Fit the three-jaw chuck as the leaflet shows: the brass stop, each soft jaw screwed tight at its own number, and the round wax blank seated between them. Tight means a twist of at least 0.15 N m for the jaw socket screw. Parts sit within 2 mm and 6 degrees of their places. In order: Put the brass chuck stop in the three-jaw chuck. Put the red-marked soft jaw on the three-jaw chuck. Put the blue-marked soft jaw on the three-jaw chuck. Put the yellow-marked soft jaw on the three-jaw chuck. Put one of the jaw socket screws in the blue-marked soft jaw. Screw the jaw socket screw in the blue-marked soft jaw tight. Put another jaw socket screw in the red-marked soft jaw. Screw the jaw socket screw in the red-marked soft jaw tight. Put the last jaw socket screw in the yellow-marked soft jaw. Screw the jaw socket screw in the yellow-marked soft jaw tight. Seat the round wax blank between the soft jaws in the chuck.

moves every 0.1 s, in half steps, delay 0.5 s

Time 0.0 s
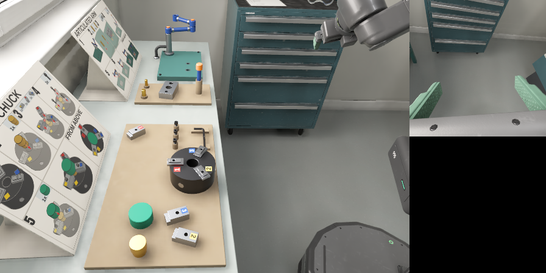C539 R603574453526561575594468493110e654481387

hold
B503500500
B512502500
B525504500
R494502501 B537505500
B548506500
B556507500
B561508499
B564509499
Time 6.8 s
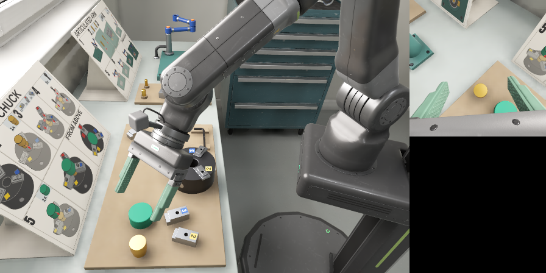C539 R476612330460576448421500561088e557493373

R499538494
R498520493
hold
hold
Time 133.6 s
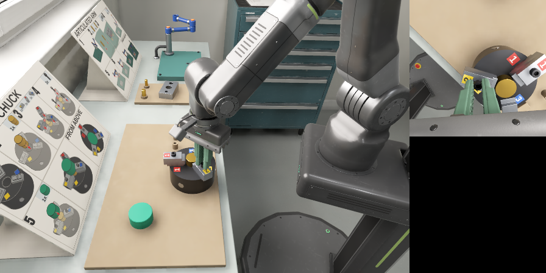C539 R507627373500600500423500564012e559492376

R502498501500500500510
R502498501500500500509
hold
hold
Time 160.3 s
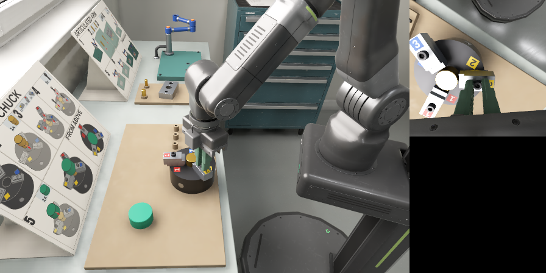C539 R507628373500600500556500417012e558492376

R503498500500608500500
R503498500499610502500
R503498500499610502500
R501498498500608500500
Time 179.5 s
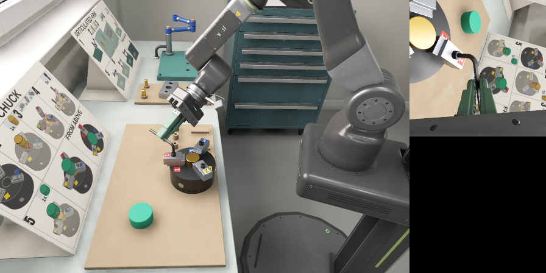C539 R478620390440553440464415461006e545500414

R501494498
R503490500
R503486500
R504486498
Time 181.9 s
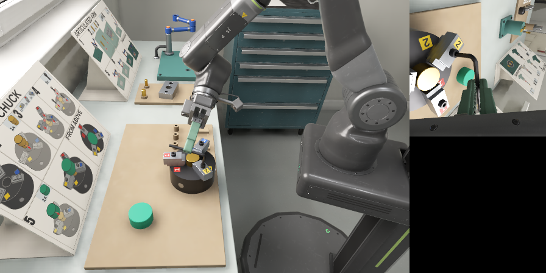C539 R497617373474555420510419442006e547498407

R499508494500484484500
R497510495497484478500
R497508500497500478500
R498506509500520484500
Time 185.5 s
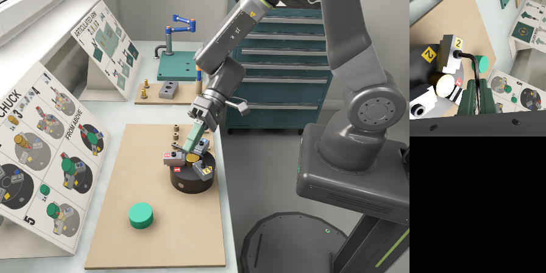C539 R496620378458557429474418449006e549497409

R503494512491522483500
R505496522479542468500
R507498533471562456500
R508496542463574447500
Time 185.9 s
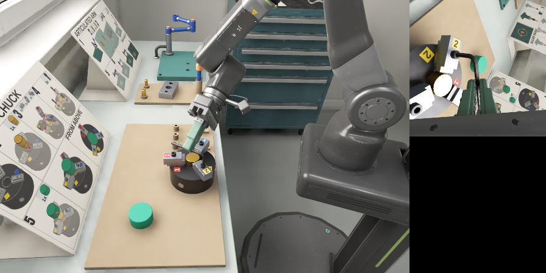C539 R496619378458557430474418449006e550496409

R511496544457582445500
R510496546453586447500
R510496546450586450500
R510498546448586453500
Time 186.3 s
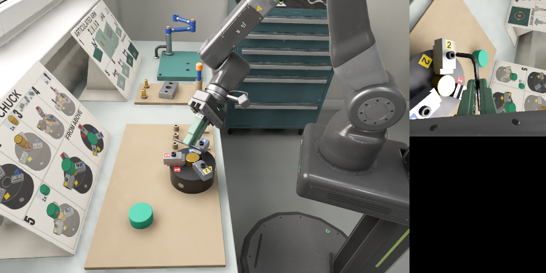C539 R497618381452558434449420467006e553494409

R510498549445586457500
R511498547443586460500
R511496547442586464500
R510496546442586467500
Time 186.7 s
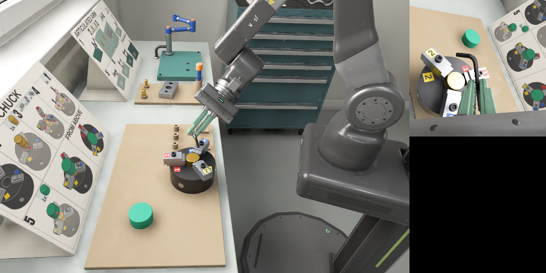C539 R498617391439560448421447532006e559491412

R511496547440586470500
R512496546437588476500
R512498546438588479500
R512504546436588480500
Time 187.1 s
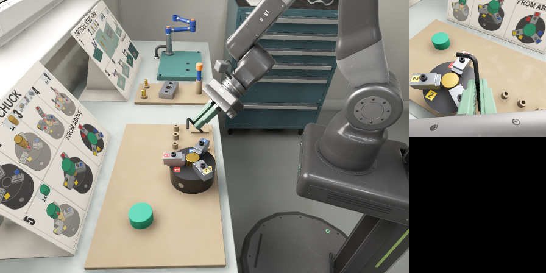C539 R500617401431563464451496587006e564489413

R512514546435588482500
R514544544436586478500
R516574538440578476500
R512596527454556474500
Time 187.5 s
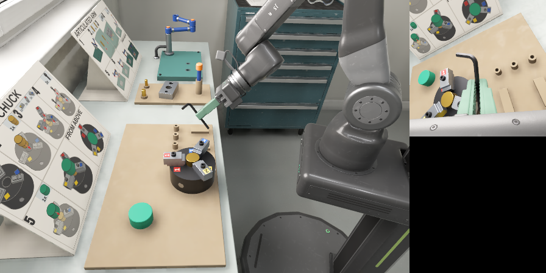C539 R502616411426565482515542589006e570487413

R510602513469534475500
R506588502482516481500
R506564499491504488500
R504532498498500493500
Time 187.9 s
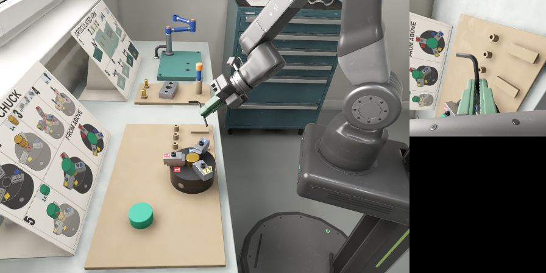C539 R505623421431572496566566535006e569488416

hold
R502498497
hold
R501500498
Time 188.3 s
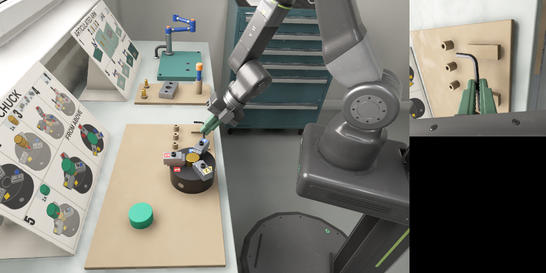C539 R507642424442581495581558505006e552500427

R501504498497498500500
R501508498494498501500
R500508500
R500506500
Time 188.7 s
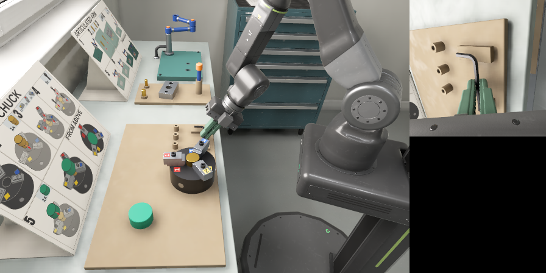C539 R507645423443582494582557504006e549503429

hold
hold
R501502498500500500510
R501502498500500500509
hold
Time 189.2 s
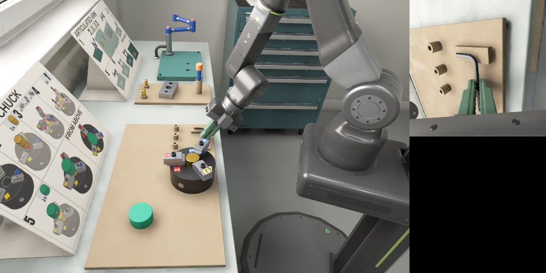C539 R507647423443582492582557504006e547504431

hold
hold
hold
hold
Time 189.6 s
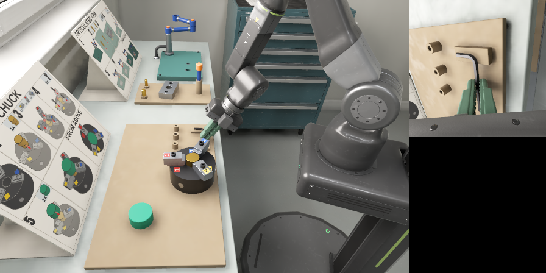C539 R507647423443582492582557504006e547505431

hold
R507478501503500502500
R512452501505502507500
R514418501507500513500
R512398494514494518509
R504394470525476520500
R487404442535454520522
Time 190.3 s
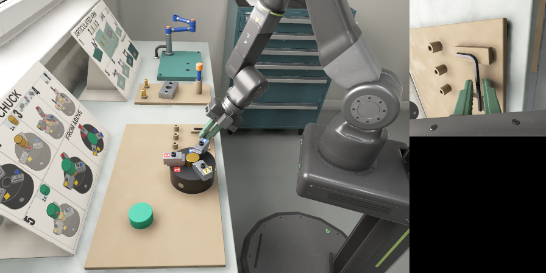C539 R507647423443582492582557504014e547504431

R469434414542432518500
R455464396547416514512
R446486388548410513500
R445494385547410514513
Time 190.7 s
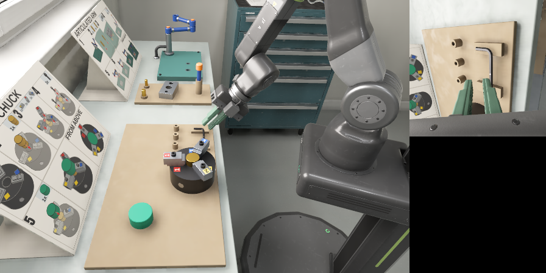C539 R509631424436577496576564509015e562493423

R447496387548412517500
R448496388548414520513
R448498388545418523500
R449500391543420526509
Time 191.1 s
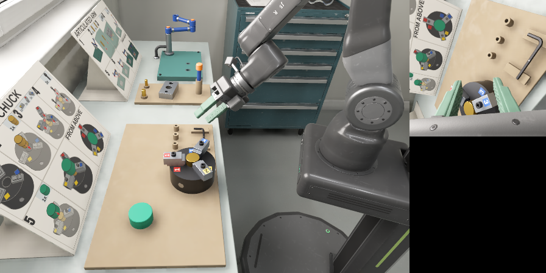C539 R503617407430570487552562558049e572485408

R451514398538428523500
R455532408532438518504
R463556427524454509500
R471570449514470501500
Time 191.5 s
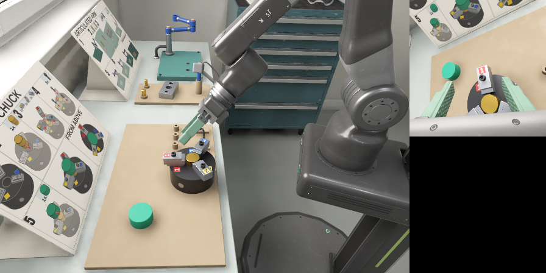C539 R492616383437571468494536593075e566487398

R482566471508486496500
R491550488504494495500
R498524496
R500506500498500499500
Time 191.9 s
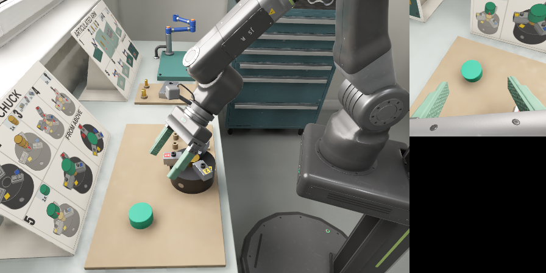C539 R481619360446572457442505581088e555492388

hold
hold
hold
hold
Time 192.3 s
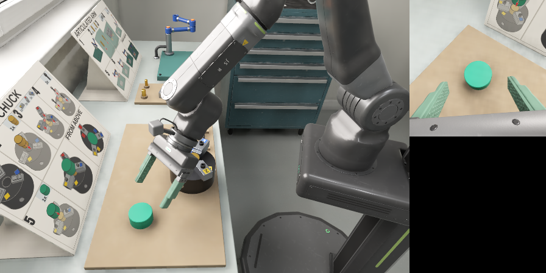C539 R476633353453576455430499572088e542501382

R493514492500500500488
R484528482500500500484
R479536478
R481532480
R485530483
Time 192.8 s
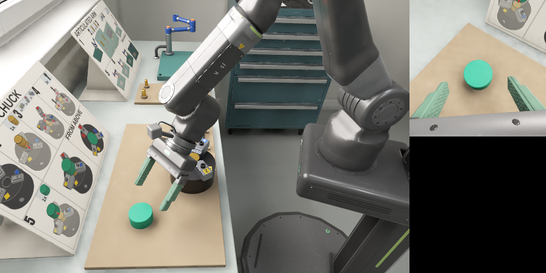C539 R476634353454576455430500572088e541502382

R487522487
R492512494
hold
hold
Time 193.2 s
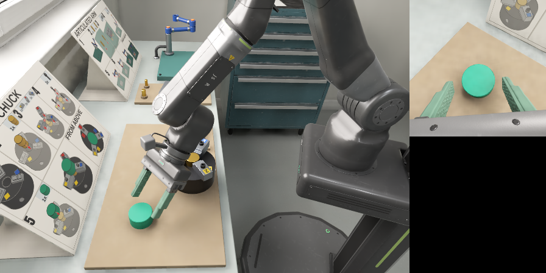C539 R472640349454577455430500572072e536506380

R504496501500500500474
hold
R502498501
hold
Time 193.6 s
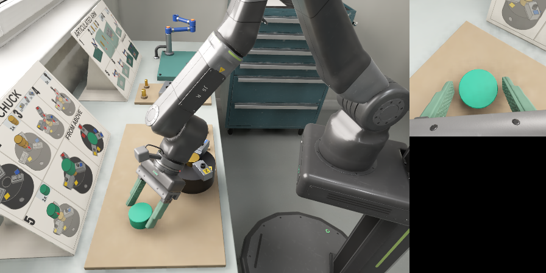C539 R470644346454577455430500572072e532511378

hold
hold
hold
hold
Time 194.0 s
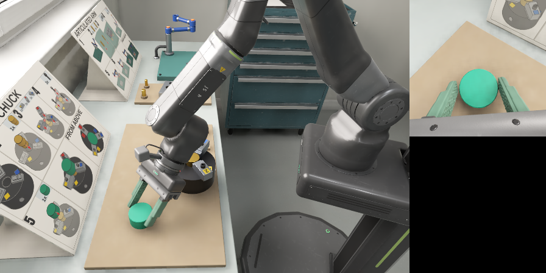C539 R470644346454577455430500572055e532511378

R505472504
R511444509500502500500
R529426531500506500500
R548424558500510500500
R562430580500514500500
R570440586500516500500
R573444588500516500500
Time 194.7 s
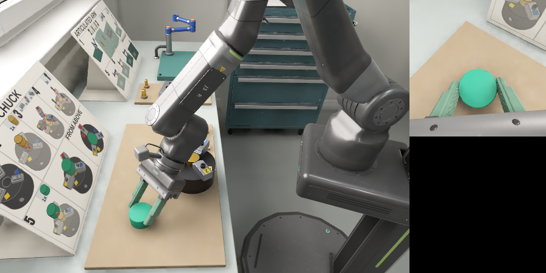C539 R470642347454577455430500572055e533510378

R572448590500516500500
R570464586500516500500
R563486578500516500500
R540514549
